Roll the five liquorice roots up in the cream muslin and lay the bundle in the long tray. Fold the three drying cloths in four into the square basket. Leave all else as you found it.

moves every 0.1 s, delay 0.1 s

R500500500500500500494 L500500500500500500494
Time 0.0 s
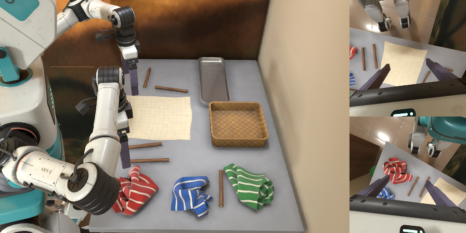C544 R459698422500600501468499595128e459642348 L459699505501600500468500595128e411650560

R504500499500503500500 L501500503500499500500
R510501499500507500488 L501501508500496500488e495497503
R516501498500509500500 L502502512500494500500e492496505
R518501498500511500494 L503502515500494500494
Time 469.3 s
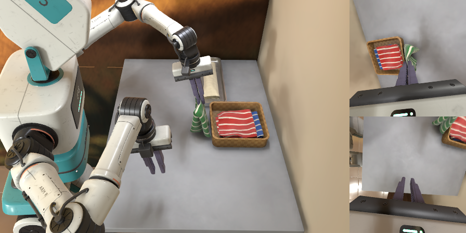C544 R488704407517598510598483499019e454649329 L525704483525597500403525501003e460639541

L512508500
L512508500500500498500
L512508500
L512507500500500498500
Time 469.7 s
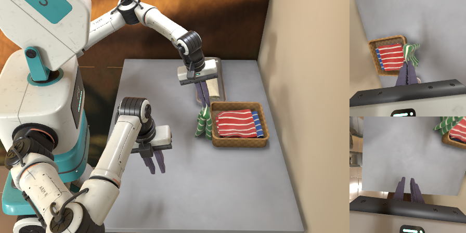C544 R488704407517598510598483499019e454649329 L530708483527596500404527501003e462642540

L512506500500500498500
L512506501500500498500
L513506501500500498500
L513506500500500498500
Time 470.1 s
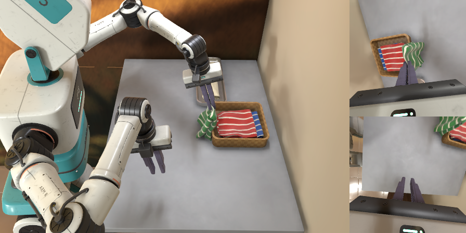C544 R488703407517598510598483499019e454649329 L536711484529596500404529501003e463644538

L513506499500500498500
L514506500500500497500
L515505500
L516505500500501498500
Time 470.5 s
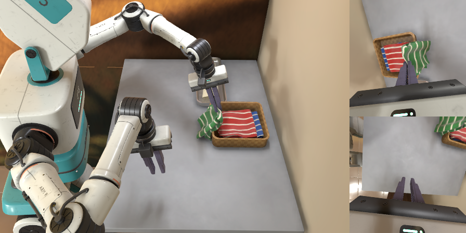C544 R488704407517598510598483499019e454649329 L542713484533595500405533501003e465646535

L516505500500500498500
L516505500500500498500
L515504500500500498500
L513504500500500498500
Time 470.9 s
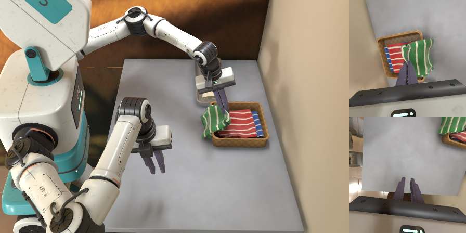C544 R488703407517598510598483499019e454649329 L549715483534594500406534501003e467649532

L511504500
L509503500
L505501500500500499500
hold
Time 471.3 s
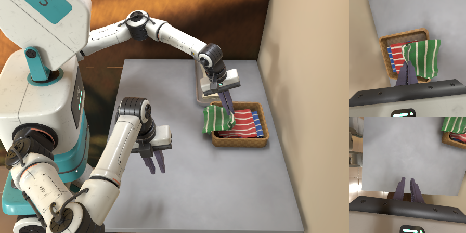C544 R488704406517598510598483499019e454649329 L553717483536593500407536501003e469651529

L500500500
hold
hold
L504501500
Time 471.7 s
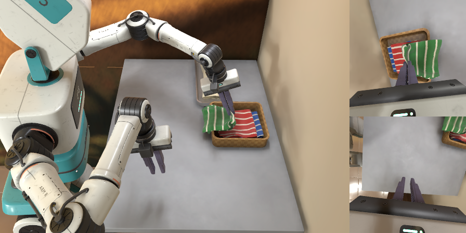C544 R488704407517598510598483499019e454649329 L553717483536593500407536501003e469651529

L508502500500500499500
L511503499
L512504499500500498500
L512504499500500498500
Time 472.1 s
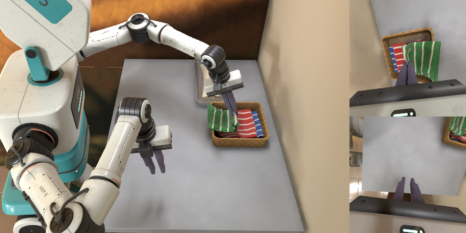C544 R488704407517598510598483499019e454649329 L557718483537593500407537501003e470653526

L511504500500500498500
L511503500500500498500
L510503499500500497500
L509503499
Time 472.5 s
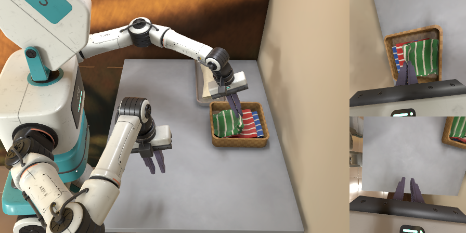C544 R488704407517598510598483499019e454649329 L562720483539592499408539501003e471655523

L509504500500500498500
L509504499500500498500
L508504499501500498500
L508503500501500498500
